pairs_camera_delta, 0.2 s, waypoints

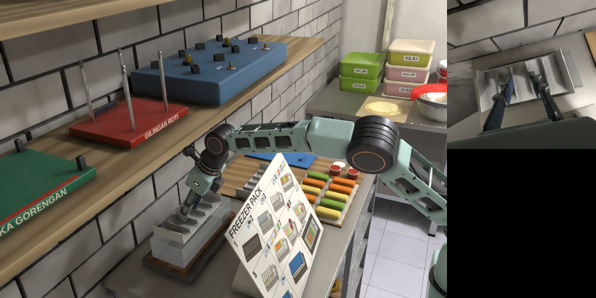R -99 174 1147, -34 70 63, 47 -45 76, 43. Base. Camera 825, -5 -89 -46

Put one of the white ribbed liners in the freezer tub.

position x=-3 y=+10 z=-1 rotation rx=-0.3 ry=-0.1 rz=+0.0 grip=-10 | base forward=+0 left=+0 turn_left=+0.0
